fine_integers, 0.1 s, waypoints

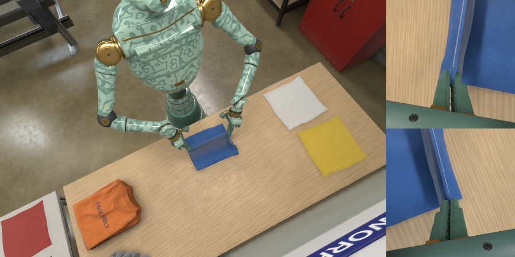R 424 -107 971, 50 33 -81, 87 -10 49, 2. L 447 144 970, 39 -43 -81, -87 11 -48, 5. Base. Camera 795 -138 2189, -36 8 -93, 44 89 -9
42371,-10736,97095,20474,20171,9253,227,44707,14423,96979,-18381,23135,-9496,453,0,0,0

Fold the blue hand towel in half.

41461,-11637,96050,20248,19920,9058,131,44108,15527,96429,-18749,23160,-8852,0,-4,40,0
